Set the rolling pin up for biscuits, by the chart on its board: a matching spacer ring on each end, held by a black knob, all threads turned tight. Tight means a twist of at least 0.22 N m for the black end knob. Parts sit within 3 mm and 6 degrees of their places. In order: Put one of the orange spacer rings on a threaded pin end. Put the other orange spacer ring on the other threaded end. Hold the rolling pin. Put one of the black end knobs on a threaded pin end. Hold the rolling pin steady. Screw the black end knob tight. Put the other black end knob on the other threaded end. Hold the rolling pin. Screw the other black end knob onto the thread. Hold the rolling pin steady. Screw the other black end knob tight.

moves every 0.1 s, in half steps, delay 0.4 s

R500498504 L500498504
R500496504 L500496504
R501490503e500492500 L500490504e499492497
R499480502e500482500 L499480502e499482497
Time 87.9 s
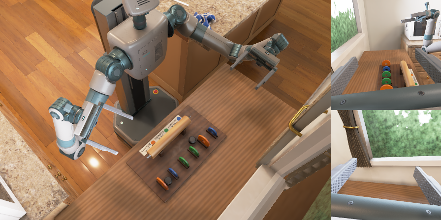C561 R460714338592507462462532413128e383792357 L583724411431507428428491569128e603787503

R499468502e502472501 L499470502e499470497
R498460503e502462501 L499460502e498462499
R500450504e500454500 L500450504e500452500
R500442504e499444497 L500442504e501446498
R500436504e496436495 L500436504e502440497
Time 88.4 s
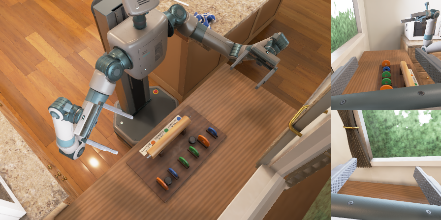C561 R461713338592507462462532413128e382790356 L583723411431507428428490569128e603786503

R500436504e498438496 L501438503e502442497
R500438504e497440498 L501438503e502442497
R501444503e500448500 L501446503e499448497
R501446503e502450501 L500448504e498450499
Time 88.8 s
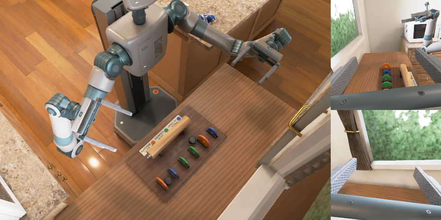C561 R460705338592507462462532413128e382783356 L583715411431507428428490569128e603778503

R501446503e502450501 L500448504e498450499
R500444504e500448500 L498444503e500446500
R498446503e502450501 L498446503e500448500
R498444503e500448500 L500444504e501446498
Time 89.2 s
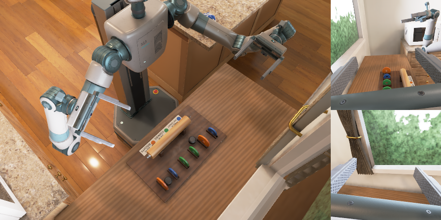C561 R460694338592507462462532413128e382770356 L583704411431507428428490569128e603766503

R498446503e502450501 L501446503e499448497
R500444504e500446500 L501444503e499446497
R500446504e502448501 L501446503e498448499
R500444504e500446500 L500444504e500446500
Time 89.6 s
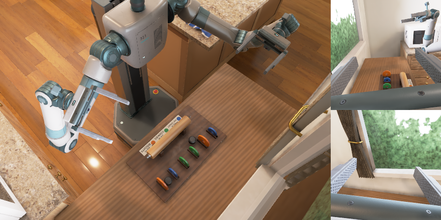C561 R460685338592507462462532413128e382761356 L583695411431507428428490569128e603757503

R500446504e502450501 L500446504e498448499
R500444504e500448500 L500446504e498446499
R500444504e500446500 L500444504e499446497
R501442503e501446498 L500444504e501446498
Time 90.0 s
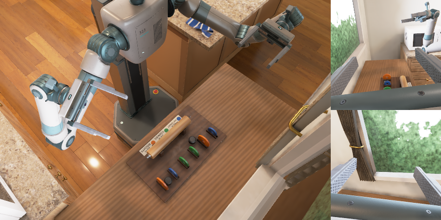C561 R460677338592507462462532413128e382754356 L583687411431507428428490569128e603750503

R501446503e503450499 L500446504e498448499
R500444504e502448501 L498446503e498446499
R500442504e502446501 L498444503e498446499
R500438504e500442500 L500440504e499442497
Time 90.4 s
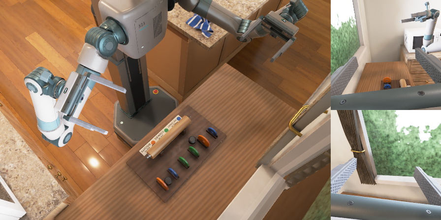C561 R460666338592507462462532413128e382742356 L583677411431507428428490569128e603738503

R500440504e500442500 L500440504e501442498
R500442504e500446500 L501442503e501444498
R500444504e500448500 L501444503e501446498
R500446504e502450501 L501446503e499448497
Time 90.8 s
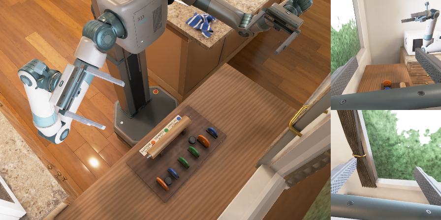C561 R460658338592507462462532413128e382736356 L583669411431507428428490569128e603731503

R498450503e503456502 L500452504e497452501
R498460503e507464507 L500460504e494458501
R500470504e506474506 L500470504e496470502
R500480504 L500480504
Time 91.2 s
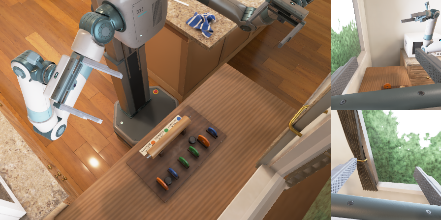C561 R460649338592507462462532413128e382726356 L583659411431507428428490569128e603722503

hold
R501494503
hold
hold
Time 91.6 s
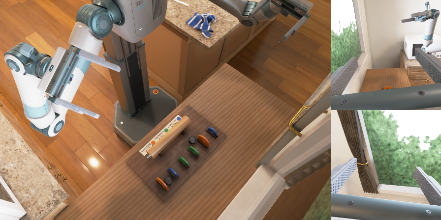C561 R460641338592507462462532413128e383718357 L583651411431507428428491569128e603713504

hold
hold
B499494499
B497482498
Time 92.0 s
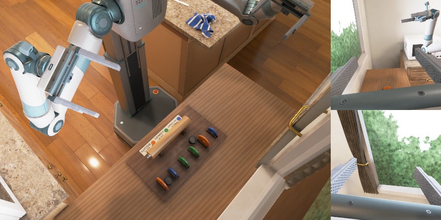C561 R461641338592507462462532413128e382718357 L583651411431507428428490569128e603713504

B494467497
B492455496
B491446494
B490441493
B490440493
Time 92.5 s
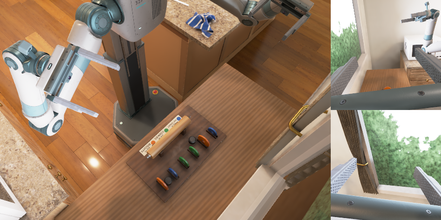C561 R458640337592507462462531413128e377718353 L581651409430506429428490569128e598713499

B490444494
B491451495
B493461495
B496473496
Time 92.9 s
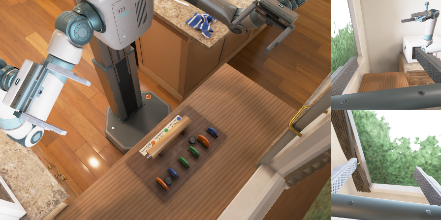C561 R435641321592507460460532414128e355718340 L559651391429507430430491570128e579713481

B498487498
hold
hold
hold
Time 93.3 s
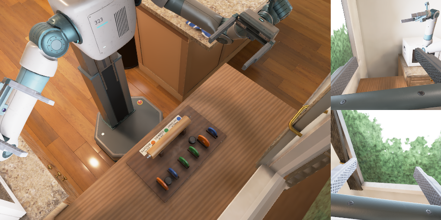C561 R419641310591507459459532414128e342718331 L544651379428507431430490571128e568713471

hold
hold
hold
hold
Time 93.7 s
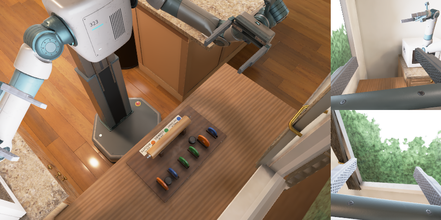C561 R417640309591507459459531414128e339717329 L542651377428507431431490571128e565713469

hold
hold
R509510505498498503500 L501514505501500498500
R514528504497494505500 L501534503502500497500
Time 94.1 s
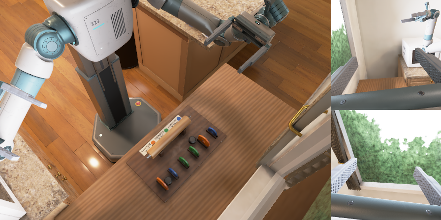C561 R416640308591507459459532414128e339718330 L541651376428507431431490571128e565713468

R530562501496488511500 L503570502505500491500
R545592503494482518500 L508604502509500489500
R561622503490476524500 L511636504511500485500
R571638505489472526500 L514656504512500484463
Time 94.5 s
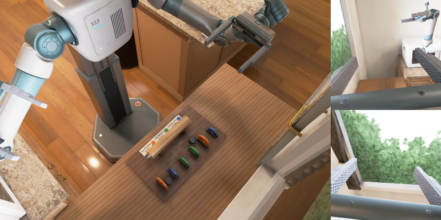C561 R417641308591507459459531414128e339718330 L542651377428507431431490571128e565713469

R576648505488470528500 L514666504513498482500e471558541
R574650504488470528463 L511670504513500482500e469556537
R572652503488468528500 L511672504513500482500e470552536
R571652502488468525500 L512670503515500483500e473546535
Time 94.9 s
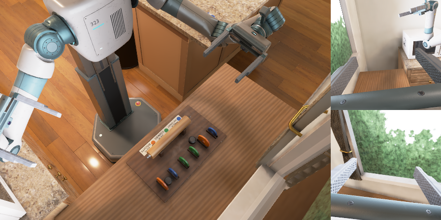C561 R423655308593514467465525410128e343727334 L543667376429514431430491571128e563719473

R572652503488466525500 L514670504516500481500e475540531
R572650503489466523500 L514670504516500481500e475538527
R572650503489464523500 L516670505514500480500e474534524
R570650504490464522500 L514670504514500480500e473534519
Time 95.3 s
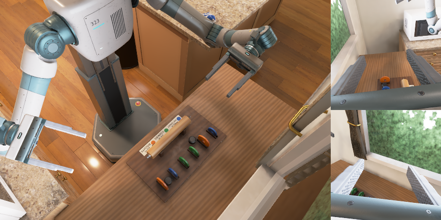C561 R437680308595528483479513403091e348739342 L545696376431526433429494570091e558729481

R568648503488464521500 L514668504514500480500
R568648503489464519500e541514496 L512668503513500482500
R568648503490464517500e550512490 L514668504513500482500
R569650501490462517500e559508486 L514668504515498483500
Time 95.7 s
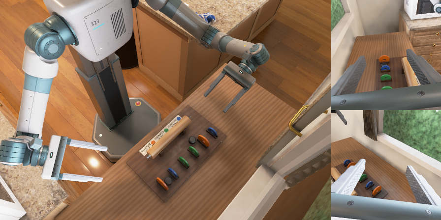C561 R451710308591541503501504400091e354747348 L548729377435540436429495570091e552738487

R569650501490462517500e565504480 L514666504516498481500
R567648500491462516500e572500475 L512660500514500480500
R566646502492462514500e581500473 L502644497513500482500
R564646501492460514500e592496470 L497620494511500485500
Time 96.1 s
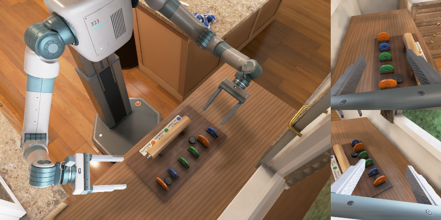C561 R463736308584551519523499403091e361749347 L550758377439551440429498570091e547743488

R565644503493460512500e602490469 L492584490509500489500
R562640504493460512500e606484469 L492552490
R554626511494464510500e603484475 L494522494
R543606514495468509500
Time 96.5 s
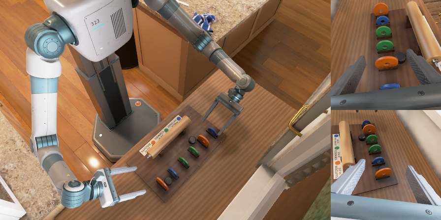C561 R474759308574559534543498410091e370750344 L552783376444561444428499570091e544745487

R530574515496478507500
R517546515497486505500
R506522510
hold
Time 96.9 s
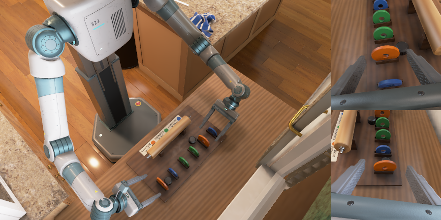C561 R485784309560564548564499423091e388748339 L551795374447565446428500570091e542747484

L499498502
hold
hold
hold
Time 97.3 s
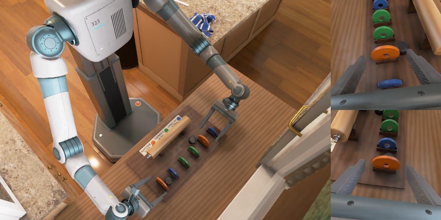C561 R489794311552566554572500430091e396746338 L551795375447566446428500570091e542747484

R499496502
L496496502
hold
R498496503
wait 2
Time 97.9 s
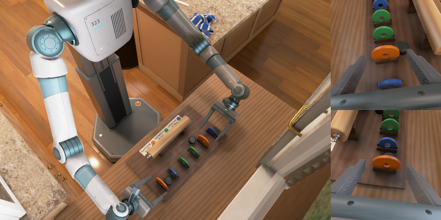C561 R489795311552567553572500430091e396746338 L551795375447566446428500570091e542747484

hold
R504504505 L497504498
R509512508500498500500 L492510493501498498500
R519524516 L486524485
R525534521 L481534477
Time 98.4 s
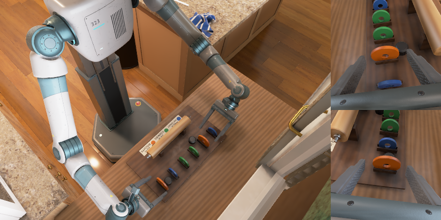C561 R489794311552567553572500430091e396746338 L551794375447566446428500570091e542747484

R527538525 L477538475
R524536526 L477534475
R520526521 L481524482
R511516516 L485516489
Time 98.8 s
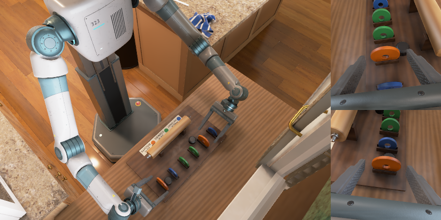C561 R491797312552567554572500431091e398746338 L549797373448566446428500569091e541748483

hold
R501500505498500499460 L496502500498500499460
R499498502500500500460 L499498502498500499460
R499498502500500500460 L499498502498500499460
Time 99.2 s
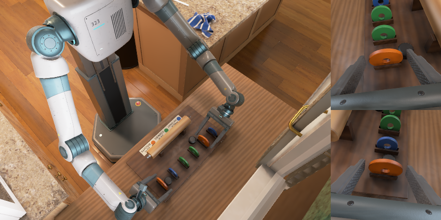C561 R495803316551567554572500431091e401748341 L546803368448566446428500569091e538750478

R499498502500500500490 L499498502500500500490
R499496502500500500490 L499496502500500500490
R499490502500500500490 L499490502500500500490
R499482502 L499482502
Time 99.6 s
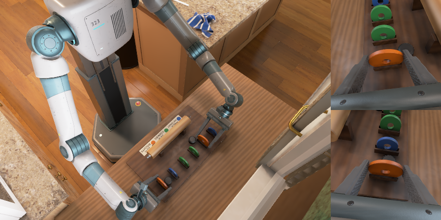C561 R496804317552567554572500431074e401748341 L545804368448566446428500569074e538750478

R498466503498500499500e497500501 L500466504
R493454508496500495500e485506505 L499454509498500496500
R481452521491500488500 L500450528492500490500
R465460540483500478500 L498456550482500483500
R446476561473500468500 L498468582471500474500e477528623
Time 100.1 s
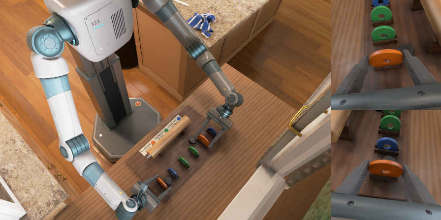C561 R496803317551567554572500431074e401748341 L545803368448566446428500569074e538750479

R430490580465500461500 L497480605464500467500
R423500587465498461500e359552610 L490492612463500464500
R425504584470498468500e375538610 L481500607468500467500
R436508574480500479500 L468506590476502477500
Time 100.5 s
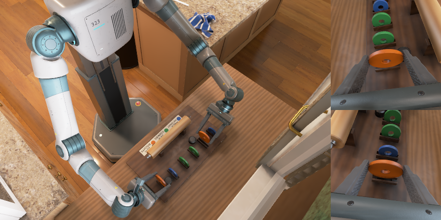C561 R493796319555567550572493431074e394751344 L545796372452567443428507569074e539750486

R447510559490500489500 L457512574486502487500
R461510542 L449516556494500494500
R475506527 L448516546
R486502515 L457512533
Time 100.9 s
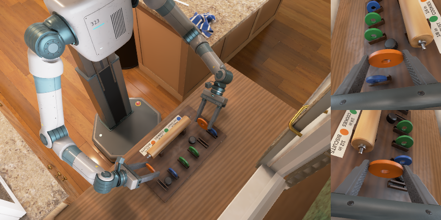C561 R481795332569562537567464436074e369760362 L544793389465562430432535565074e531755513

L471506525
L485502514500502500500
hold
hold
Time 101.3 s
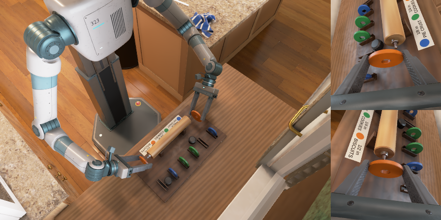C561 R474797341572561534565458437074e359762371 L536796400469560426434542562074e523755528

hold
hold
R501498505 L495498497
R504498509 L490498494
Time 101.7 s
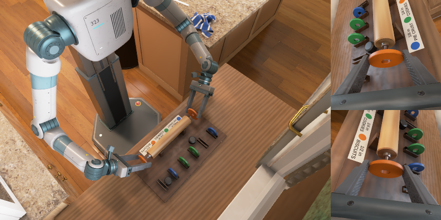C561 R473797342572561534565458437074e358762371 L533797403468560427435543563074e522755531

R512500519498500499500 L483500485
R518500525 L477500480
R522500529 L474500478e484518479
R522498527 L475498479500498500500
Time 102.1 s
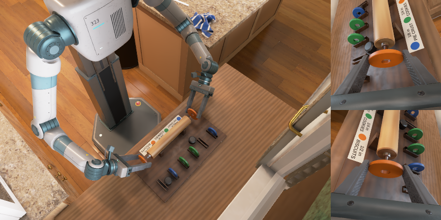C561 R473797342572561534565458437074e358762371 L533797403468560427435542563074e522755531

R517498522 L480498483
R514498515 L485498486
R507498511 L489498491
R505498507 L492498493
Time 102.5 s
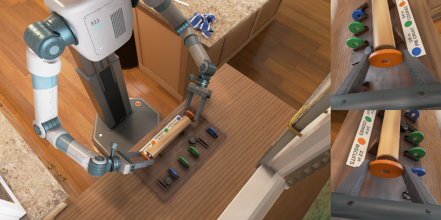C561 R477797346572561534565457437074e360763373 L528797399468560427435543563074e519757528

R501498505
hold
hold
hold
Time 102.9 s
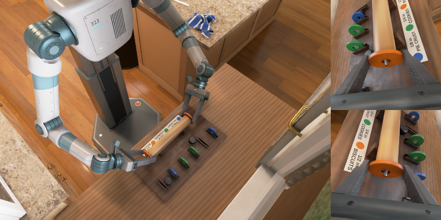C561 R479797348572561534565457437074e361764374 L527797397469560426434542562074e518758527

R499498502500500500518 L497498501500500500518
hold
hold
L499498502
R496494502e505502503 L498494503
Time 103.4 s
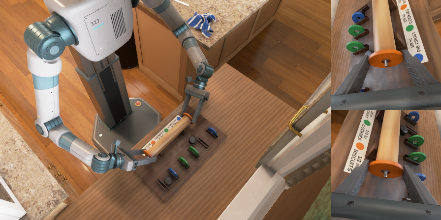C561 R479797348572561534565457437074e361764374 L526797397469560426434542562074e518759526

R494486503 L498488508
R493472512499500502500 L494472510501500498500
R495460525497500501500 L493454512506500497500
R513456545495502501500 L495432501515498495500
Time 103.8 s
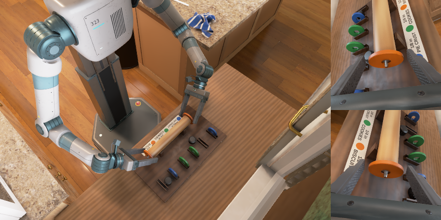C561 R479797348572561534565457437092e361764374 L526797397469560427434542563092e518759526

R538466569492504502500e524518535 L499416481527496493500
R566478585490504501480e548528549 L505412459541494489460
R578492588490504501500e564532556 L514416441552492486460
R576498577490504501500 L520434426561488483460
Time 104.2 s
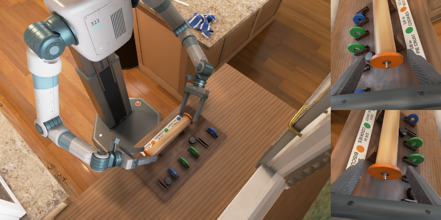C561 R478793350572561533565457438092e360764375 L526793398469561427435542563092e519758528

R557502557493504500500 L523460416570486479488
R534502536 L521494417572486475500
L517530427570486476500e537426294
R502498508498500499500 L513560445557488478500e530428350
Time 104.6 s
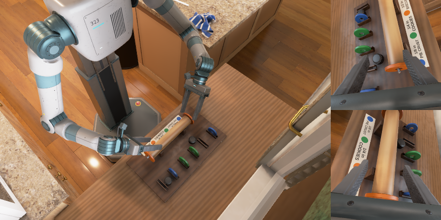C561 R487789363572564529565455438072e366768382 L526780393475576441435532569060e530755512

L512582468541490482500e528438405
L511590485526494487500e516460445
L507590495517496491500
L504576498512498495500
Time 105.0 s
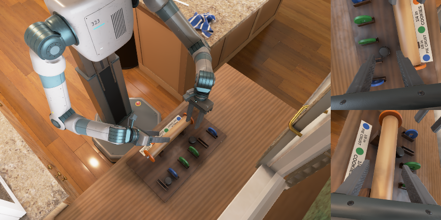C561 R495790370572565525564453439072e373770387 L530777378489596475432511572048e541746473

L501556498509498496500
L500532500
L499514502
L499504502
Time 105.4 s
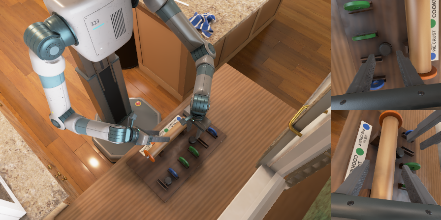C561 R495789370572565525564453439072e372770388 L532792374499600496429502570048e544738460

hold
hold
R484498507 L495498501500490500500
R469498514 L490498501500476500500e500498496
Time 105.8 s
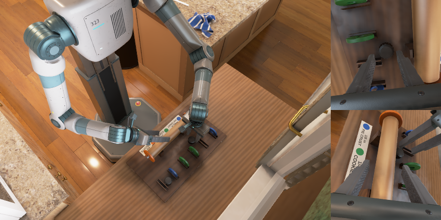C561 R495790370572565525564453439072e372770388 L532800373501600500428500570048e542739457

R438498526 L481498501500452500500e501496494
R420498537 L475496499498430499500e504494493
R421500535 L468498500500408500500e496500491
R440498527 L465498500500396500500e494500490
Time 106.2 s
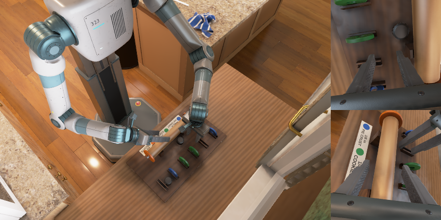C561 R495790370572565525564453439072e372770388 L532800373500600500428500569048e541739457

R468498516 L462498501500390500500e493500489
R486498508 L463498499500388500500e494498490
L465498500500394500500e490504489
L469500501500404500500e491504492
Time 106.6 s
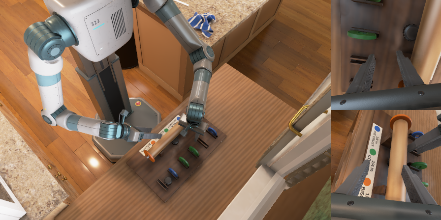C561 R483790375572565525563453439072e360768393 L529800373501600500408501539048e542738457

L476500502500426500500e497500494
L483498502500448500500e499498495
L490496501500472500500
hold
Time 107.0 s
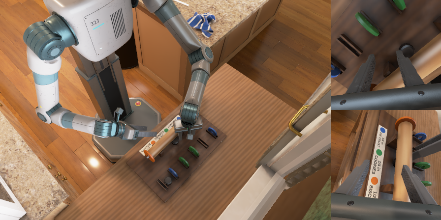C561 R479790377572565525563453439072e356767394 L522800372500600501405501468048e540739455

hold
hold
R507500500 L505498499
R521502496 L514496496
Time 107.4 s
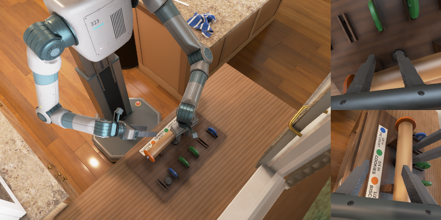C561 R479789377572565525564453439072e356767394 L519800372500600501418501442048e540739454

R545504487 L527494490
R568506479e576516477 L534492485
R583510477e590516476 L534492485
R587514479e593514480 L526494487
R576522489 L515496495
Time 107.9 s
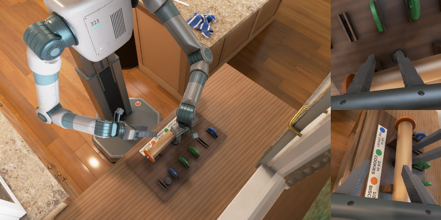C561 R481790376572565525564453439072e359768393 L520799372500600501419501441048e540738453

R564526501
R549530508
R540530512
R526524511
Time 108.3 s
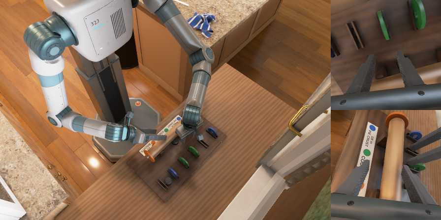C561 R493792373572565525564453439072e370770390 L525799369500600501419501441048e541736452

R518516508
R509508505
R503502502 L499498502
hold
